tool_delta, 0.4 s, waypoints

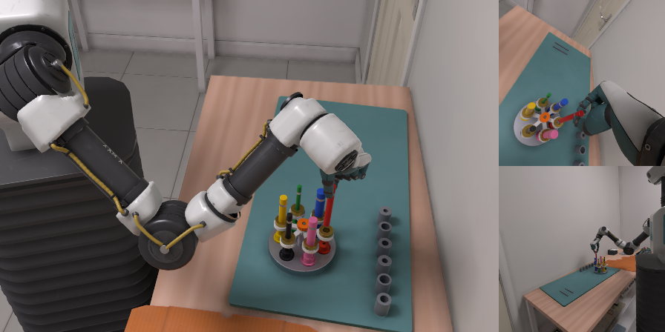R 160 758 734, 0 100 0, 45 0 90, 3, tips 16 31 124, 16 55 126, 7 45 64, -10 43 56, -22 42 51. Base. Camera 970, 0 69 72, 100 0 0

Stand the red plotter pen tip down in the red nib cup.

R499498504500500500497t500507499i501492498m500500500r500500501l501499501
